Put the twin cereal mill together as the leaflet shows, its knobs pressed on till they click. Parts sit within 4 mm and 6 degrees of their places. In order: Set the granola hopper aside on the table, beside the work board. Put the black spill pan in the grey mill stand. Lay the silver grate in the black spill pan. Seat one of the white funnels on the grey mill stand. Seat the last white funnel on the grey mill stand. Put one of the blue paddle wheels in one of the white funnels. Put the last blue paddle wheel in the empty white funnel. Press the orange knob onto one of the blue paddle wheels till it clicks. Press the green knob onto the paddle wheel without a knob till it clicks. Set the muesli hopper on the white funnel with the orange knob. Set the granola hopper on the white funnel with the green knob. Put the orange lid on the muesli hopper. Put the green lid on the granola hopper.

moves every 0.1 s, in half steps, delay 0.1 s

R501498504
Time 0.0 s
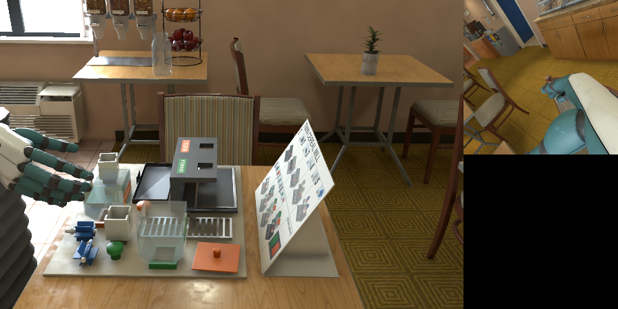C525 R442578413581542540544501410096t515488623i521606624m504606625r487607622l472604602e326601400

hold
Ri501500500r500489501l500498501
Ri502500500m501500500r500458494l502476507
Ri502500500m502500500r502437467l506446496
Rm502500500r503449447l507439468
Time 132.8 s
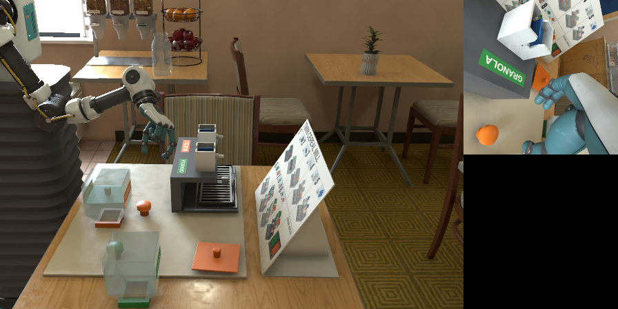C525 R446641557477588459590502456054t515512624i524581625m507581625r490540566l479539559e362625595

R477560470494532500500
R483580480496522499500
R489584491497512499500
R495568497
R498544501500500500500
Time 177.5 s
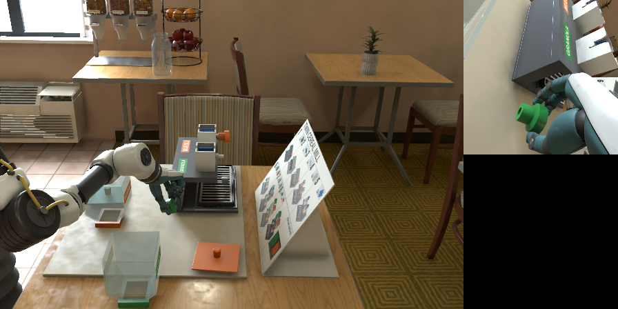C525 R465661529527596501526492596032t515524624i525575626m506567624r490541557l478541551e412615433

R562422553523490513500i497488498
R562420553523490513500t502506499r500502499
R561420552523490513500
R561420552523490513500t502508498
R561422552523490513500
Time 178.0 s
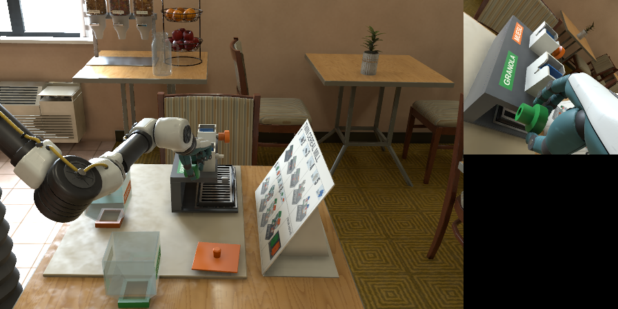C525 R481642543514597522519476595032t515524624i524574626m506568624r490543556l478542551e429602441

R559422552523490513500m501503501
R559422552523490513500
R559422552523490513500t502509498i498487497m501502501
R559422552523490513500t502510498
R556426549523490511500
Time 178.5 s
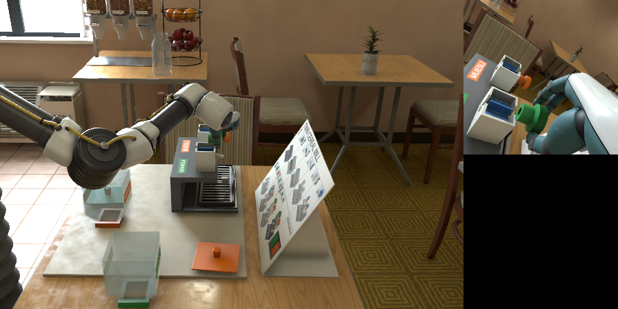C525 R497622557499591542515458590032t515524624i525574626m506567624r490543556l478542551e437595461

R548434543520492510500t502511498
R542444537518494509500t502513497i497486497m501501500
R533454529513494506500t502511498i497487497m501502501
R521464520508496504500t503510498
R507478508505498503500t503509498i498488497m501503501
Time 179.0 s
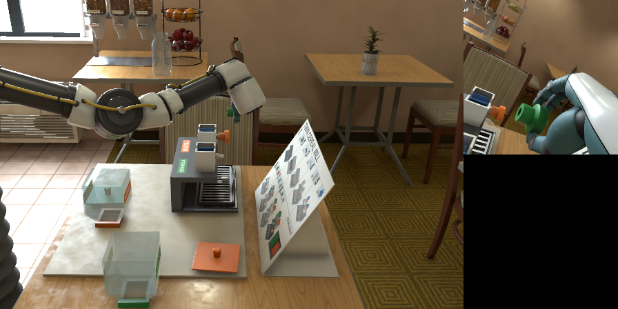C525 R508609567490584554513447584032t514524624i524574626m506567624r490543556l478542551e441579484

hold
R494496496
hold
Rt502510498
Ri497487498
R493498498
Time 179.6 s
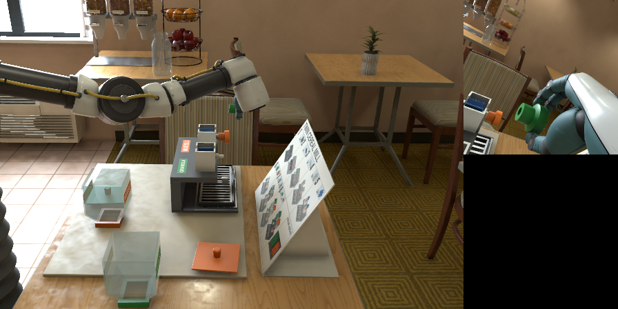C525 R508609567489583555513447584032t515524624i525574625m506567624r490543556l478542551e441577486

R495508497e501508502
R495524497e503526501
R495540497i498487497e502546499
R495546497e504552499
R495552497e503550501
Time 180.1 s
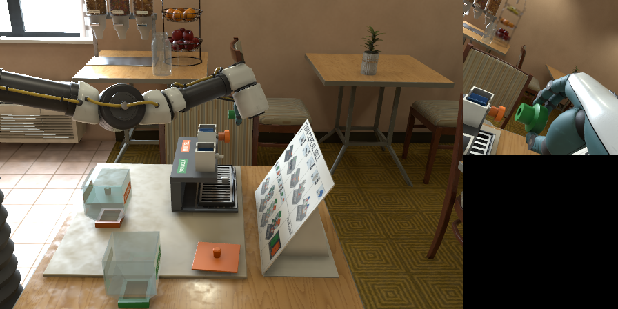C525 R508616567489583555513447584032t515524624i524574626m506567624r490543556l478542551e441585485

R495546497e502548499
R493542498t502509498i498488497e503550497
R493536498e503550497
R493538498498500501500e503550497
R494538496t502510498e505552496
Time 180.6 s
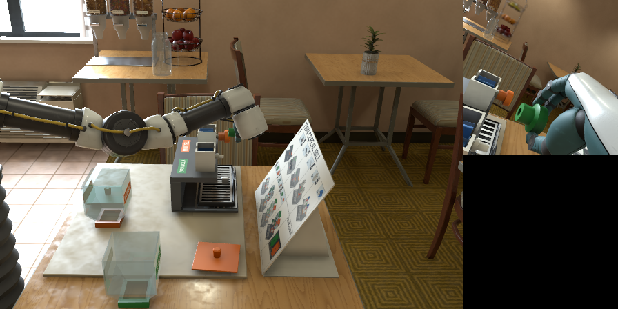C525 R508629567489583555513447584032t515524624i525574625m506567624r490543556l478542551e441600484

R495540497e504554494
R495540497e504554494
R495540497i497487497e504552494
R495536497e506550494
R495534497e506550494
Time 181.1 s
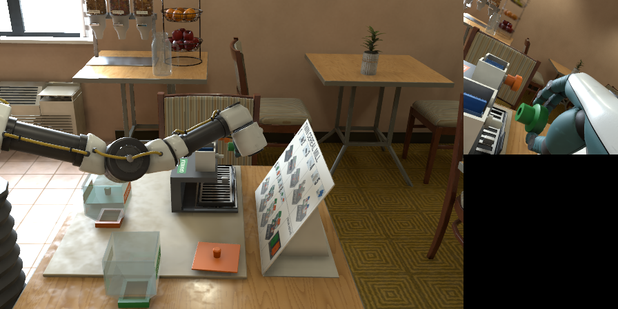C525 R508641567489584554513448584032t515524624i524574625m506567624r490543556l478542551e442614482

R495530497502500499500t502511498e508550491
R495518497e508544491
Re505524496
hold
hold
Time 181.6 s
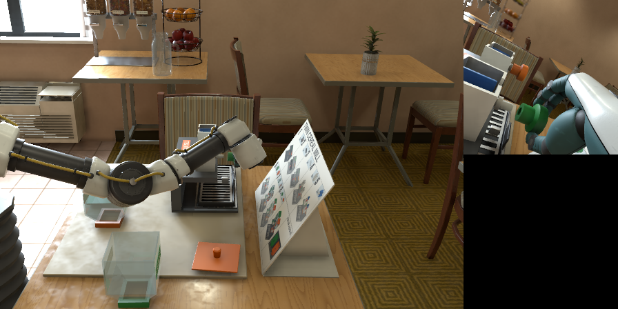C525 R508647567489583554513447584032t515524624i524574625m506567624r490543556l478542551e444624479

R495498497
hold
hold
R493498498501500496500t501510498
R489496497500500494500
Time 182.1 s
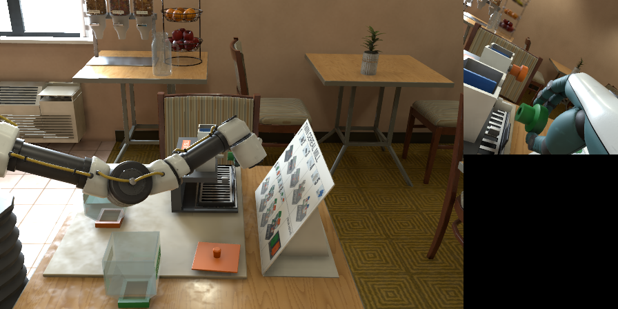C525 R508647567489583554513447584032t515524624i524574625m506567624r490543556l478542551e444624479

R486498496500500494500
R486496496502500493500
R484498497
R482496497
R480496498
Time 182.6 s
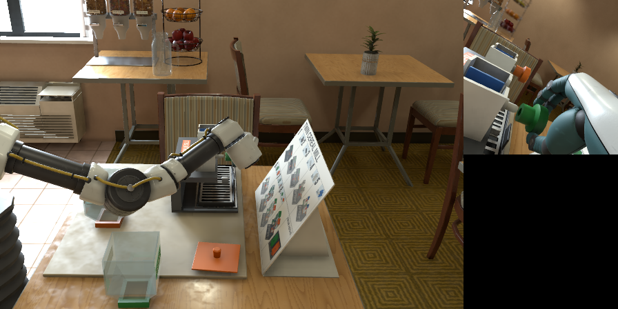C525 R505647567494583555510446583032t514524624i524574625m506567624r490543556l478542551e443627474

R480498498
R485498499
hold
hold
hold
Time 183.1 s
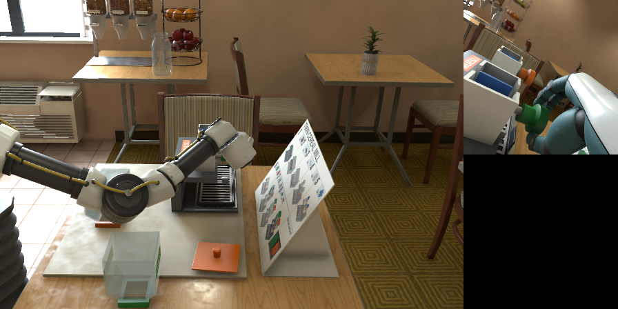C525 R503647567493583555510446583032t514524624i524574625m506568624r490543556l478542551e443628471

Rt503509498
hold
R494496496
hold
Rt502511498
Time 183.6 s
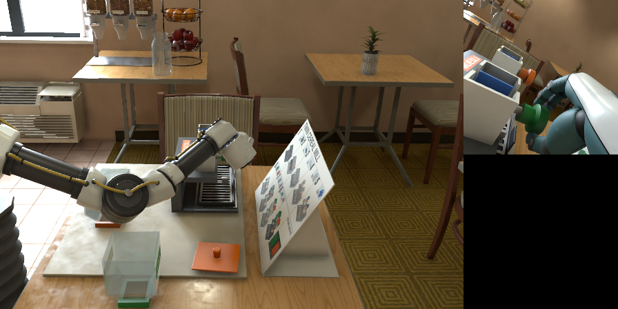C525 R503647566493583555510446583032t515524624i524574625m506568624r490543556l478542551e443628470

hold
hold
R489496499499500496500
R481494500498500494500
R477494499
R479496499
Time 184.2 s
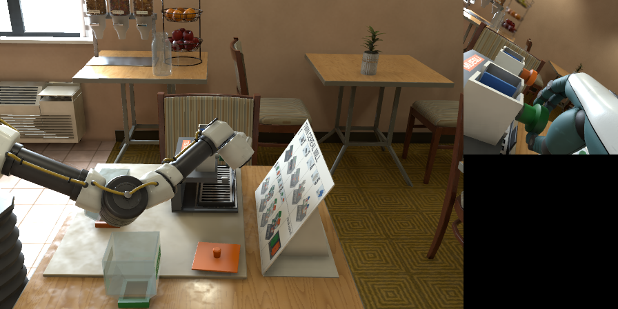C525 R501646566495584554509446584032t515524624i524574625m506568624r490543556l478542551e442629468

R485498499
R487500500500500500500t503511498i498485497m501501501
Rt503513497i498484496m501500500
Rt504515496i498483496m501499500
hold
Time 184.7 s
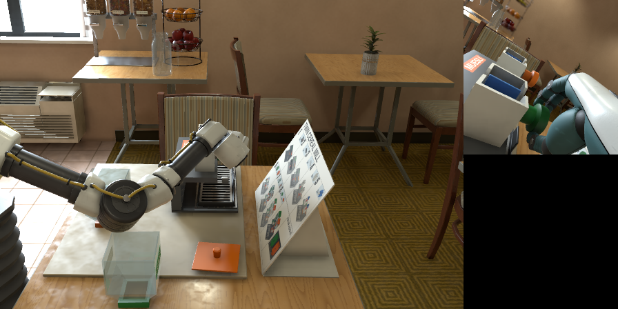C525 R500646566497584555510446584032t514525624i524575625m506568624r490543556l478542551e442629466

R496498501496498501500t504514497
R501498502492500502500
R501496502488500502500
R500496500483500499500
R500494500480500498500t503511498i498486497m501502501
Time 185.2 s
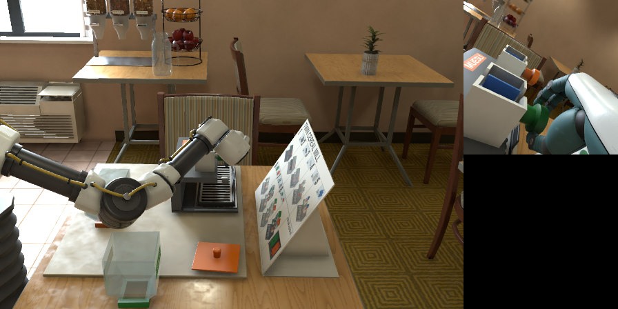C525 R500646566496587549510451587031t515524624i524574625m506567624r490543556l478542551e442629471

R499494503480500498500t502508499i498488498m501504502
R499494503480500498500m501504501
R497494503479500499500t501508499
R498494501479500499500t501507499
R498494501481500500500i498489498
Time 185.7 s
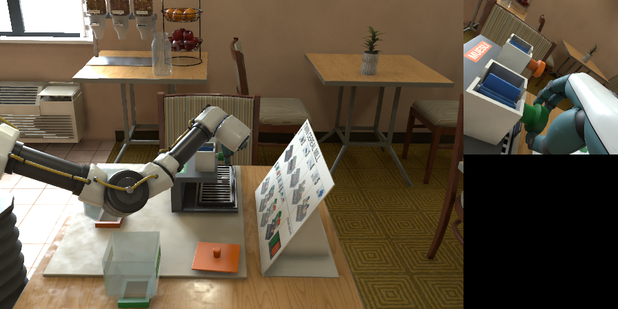C525 R501646567496594533510468594033t515524624i524575625m506568625r490543556l478542551e441628481

R502494499485500499500t501506499
R503494501489500497500
R502496499493500498500
hold
hold
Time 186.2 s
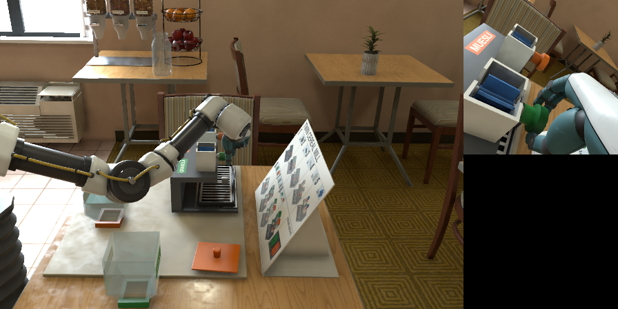C525 R502646567497597523510478597033t515524624i524575625m506568624r490543556l478542551e441626487

R497496499500500500500
hold
hold
R496496499497500499500
R494496500495500497500
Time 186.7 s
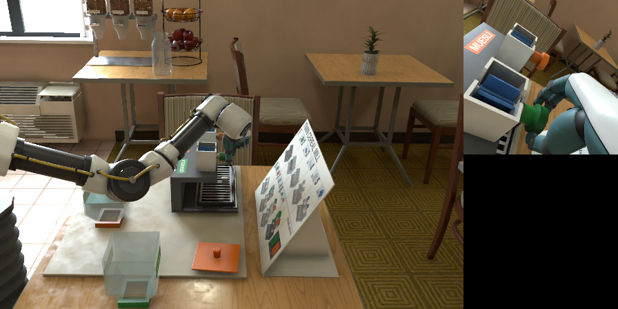C525 R502646567497597522510478597033t515524624i524574625m506568624r490543556l478542551e441625487

R494496500495502497500
R494496502495502497500
R494496502493500498500
R494496502494500500500t501504499i499492499m500503501
Rt501501500i500497500m500501500
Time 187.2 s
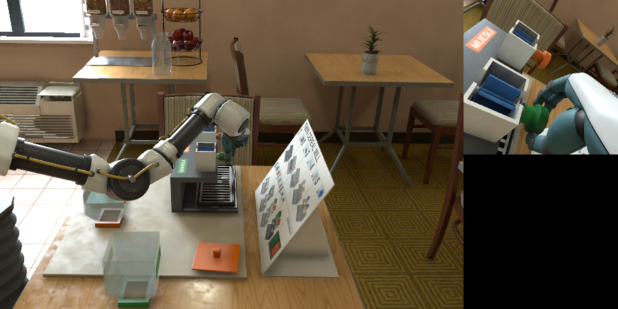C525 R501646567498599517510483598033t515524624i524574625m506569624r490543556l478542551e440625490

Rt500499500i500501500
Rt500497500i500504500m500503500
Rt500495500i499505500m500506500
Rt501489500i499511500m500514501r500498504l500500503
Ri499506500m500511501l500499503
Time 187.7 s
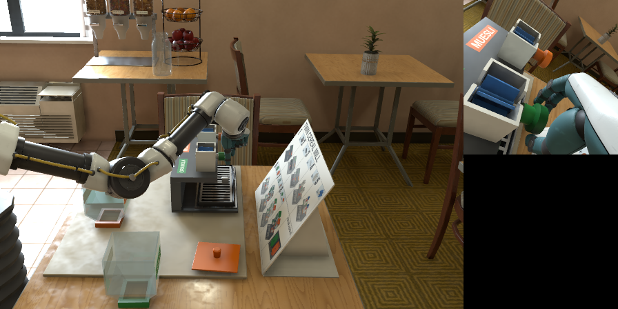C525 R501646567498599516510484598042t514519624i524579626m506573625r490543556l478542551e440625490

Ri500502500r500498507l501498506
Rt500498500i500498500r500500504l500499503
Rr500500502l500500503
R497492497r500500502l500500502
R499480496
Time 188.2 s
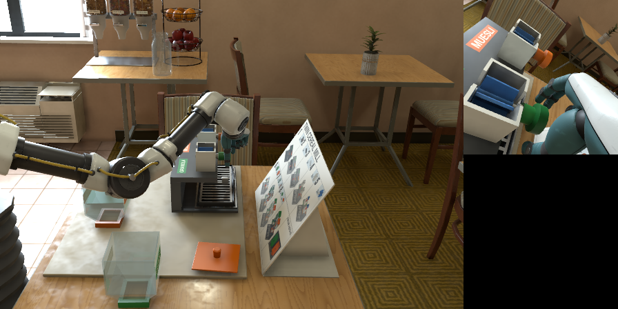C525 R501646567498599516510484598056t515511624i524583626m506582625r490541562l478540557e440625490

R504466494t500506500i500495500m500494500r500499503l501499502
R510450492t500512500i500488500m500488500
R511442490t500512500i500488500m500488500
R510448491t500511500i500488500m500489500
R506460492t500503500m500494500
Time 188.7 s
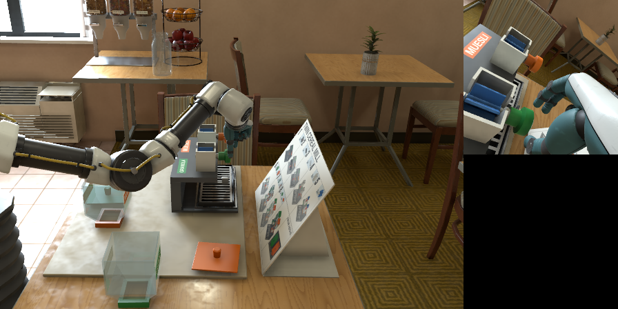C525 R504636566498599516510484598034t515522625i524571626m506571626r490540566l479539559e442619493

R501478496t500503500m500496500
Ri500497499m500498499
Rt500508498i499495498m500496498r500500499l500500499
Rt500503499i500498499m500499499r500500501l500500501
R496494499t500501500i500501501m500501501
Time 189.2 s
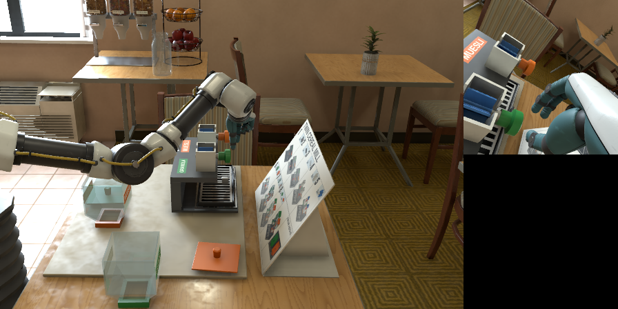C525 R505633565498599516510484598019t515529624i523563624m506564624r490540565l479539559e442617493

R496488499r500500501l500500501e499490503
R495476497e499476503
R497462497501500497500e496460501
R497450497e495446504
R495444497e494438506
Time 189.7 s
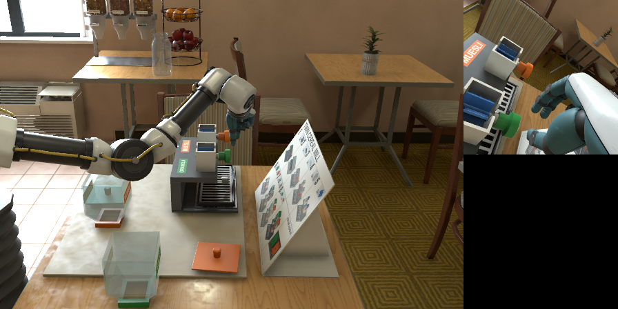C525 R505628565499599517510483598022t515528624i524565626m506565626r490540566l479539560e442611493

R495438497e495432510
R496444499e494434508
R496450499e494438508
R496454499e496440506
R497452499e495440504
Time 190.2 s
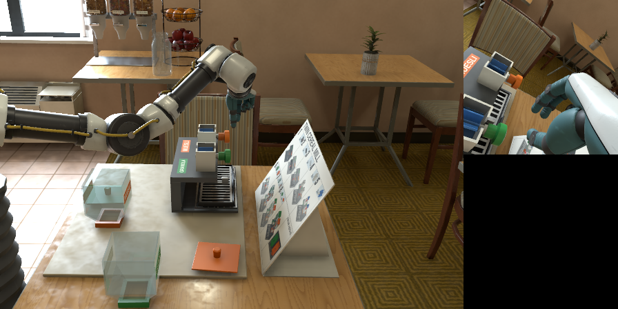C525 R504614565499599517510483598022t515528624i524565626m506565626r490540566l479539560e440595495

R497452499e495440504
R496454499e497442503
R496450499500500500500e497440503
R495452497e497442503
R495454497e497444503
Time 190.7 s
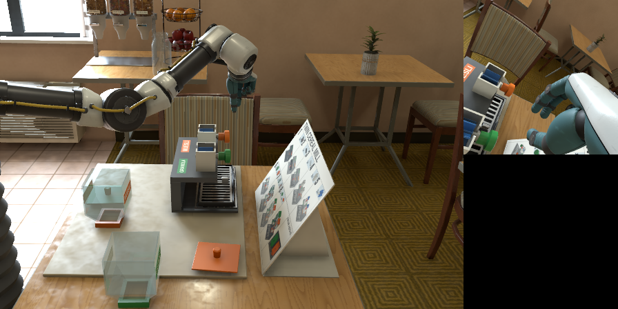C525 R505602565499599517510483598022t515528624i524565626m506565626r490540566l479539560e439581496

R495456497e497444503
R497456499e497444503
R497454499e499446503
R495456497e499448503
R495462497e498452501
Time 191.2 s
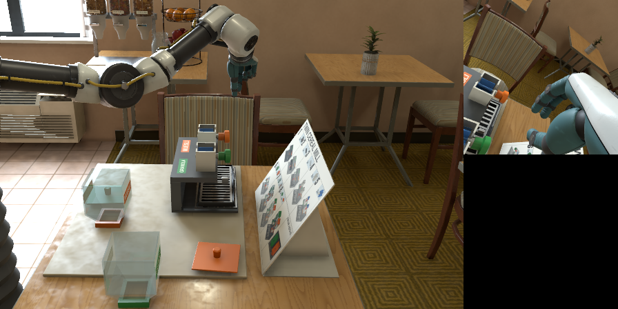C525 R505591565499599517510484598022t515528624i524565626m506565626r490540566l479539560e438568496

R495472497e500460500
R495484497
hold
hold
hold
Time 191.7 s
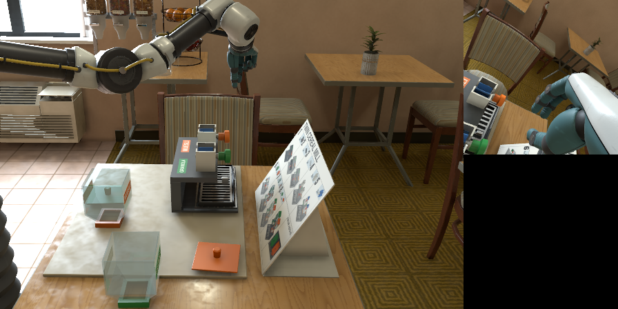C525 R505588565499599517510484598022t515528624i524565626m506565626r490540566l479539560e438564496

hold
R494494496
R484506489498504494500
R472520480495508491500
R462532473494512487500
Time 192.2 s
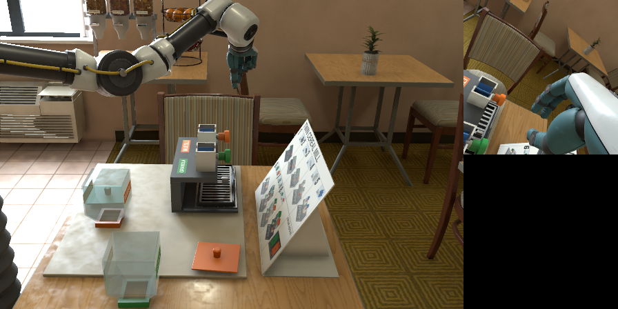C525 R503589564501599516512484598022t515528624i524565626m506565626r490540566l479539560e438572491

R453538467495514485500
R446546463494514481500
R436550458496512480500
R424556455496510482500
R415560454499506484500
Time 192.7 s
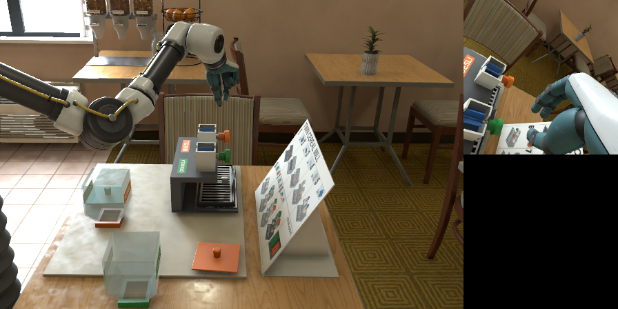C525 R491601555518598510521486597022t515528624i524565626m506565626r490540566l479539560e434591466

R412558455501502485500
R410554458503496489500
R407552459504492494500
R405548462508490499500
R405546462509490503500
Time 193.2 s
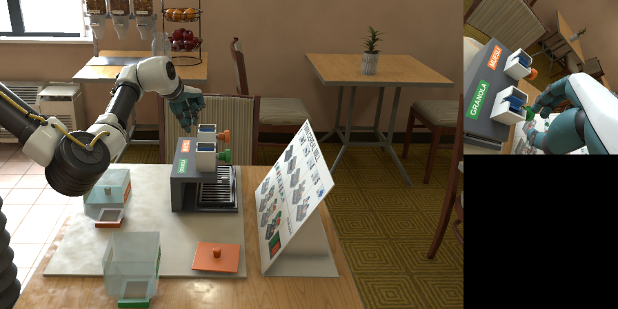C525 R469616544528595513518482597022t515528624i524565626m506565626r490540566l479539560e429593438

R403546462508488506500
R404544464507486508500
R404542464508486512500
R405540466511486513500
R405542466511484513500
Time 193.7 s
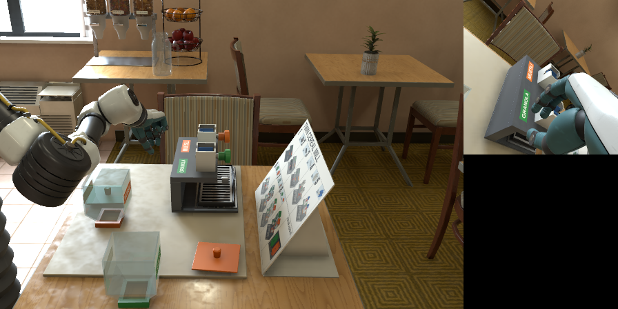C525 R445627534520595523509475596022t515528624i524565626m506565626r490540566l479539560e426583419

R405542466509484516500
R409538467509486516500
R415534471509486516500
R432528478506488513500
R449522485506492511500
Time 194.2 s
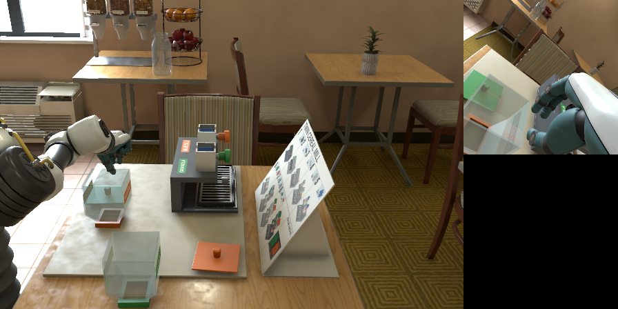C525 R421637526504594534501466594022t515528624i524565626m506565626r490540566l479539560e412589408

R470512493
hold
R497500503
hold
hold
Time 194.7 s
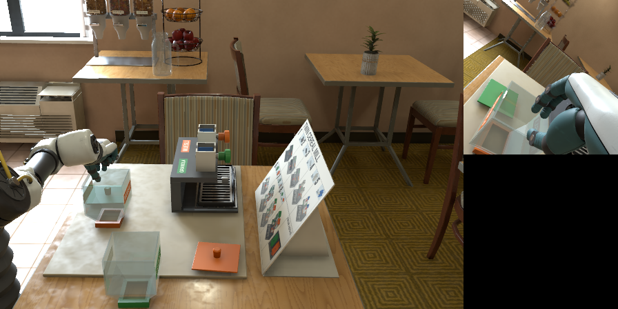C525 R416640524500593536500464593022t515528624i524565626m506565626r490540566l479539560e408591406

R499512504500498500500
R499530509
R499546509
R499550509
R499544504
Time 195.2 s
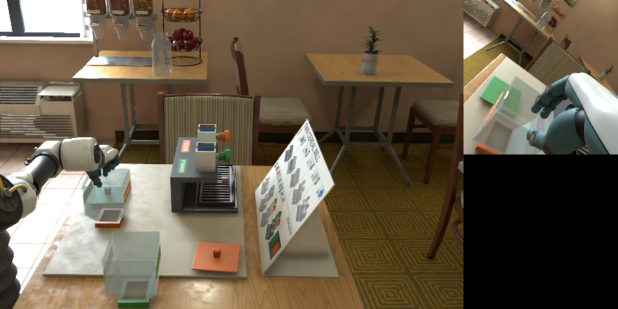C525 R416647525500593536499464593022t515528624i524565626m506565626r490540566l479539560e399600409

R499534503
R499520503501498502500
hold
hold
R499498503t500503500i500496500m500497500
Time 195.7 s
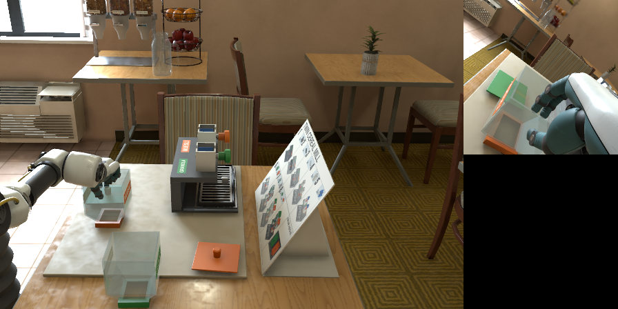C525 R416653525499593536498464593022t515528624i524565626m506565626r490540566l479539560e397602410

Rt500505500i500493500m500494500
Rt500505500
Rt500504500i500493499m500494499
Rt500504500i500493499m500494499
Rt500504500i500494500m500495500
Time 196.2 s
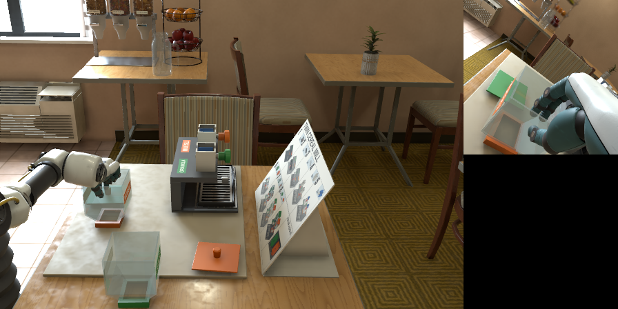C525 R416653525499593536498464593008t515534624i524556625m506558625r490540566l479539560e397602410

Rt500504500i500495500m500496500
Rt500504500i500499500m500496500
Rt500502499i499497499m500499499
Rt502517493i497490496m500493496r500500498l500500498
Rt503529485i495483492m499487492r500500497l501500497
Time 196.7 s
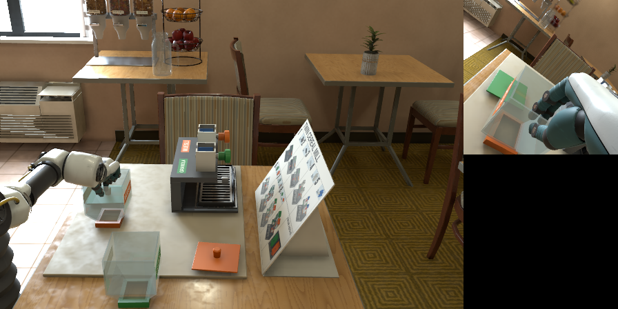C525 R416653525499593536498464593000t515538624i524552626m506553625r490540566l478539560e397602410

Rt505536480i495480490m498484490r500500497
Rt504534481r500500497l501501497
Rt505534482m497483490r500500497
Rr500500497l500500498
Rt506533482r500500497l500500498
